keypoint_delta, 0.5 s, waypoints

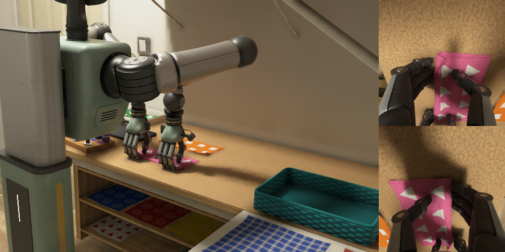R -42 575 1487, 1 100 2, -59 2 -81, 39, tips 0 -30 145, 23 27 147, 0 27 147, -23 27 147. L -181 575 1582, 1 100 1, 60 -1 80, 39, tips 0 29 145, 23 -27 147, 0 -28 147, -23 -27 146. Base. Camera 1373, 1 28 96, 100 -3 0

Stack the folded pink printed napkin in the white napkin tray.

R505502507489500484511499515t500510500i500490500m500490500r500491500 L506501507491501488509500513t500493499i500507500m500507500r500507500 B500500500
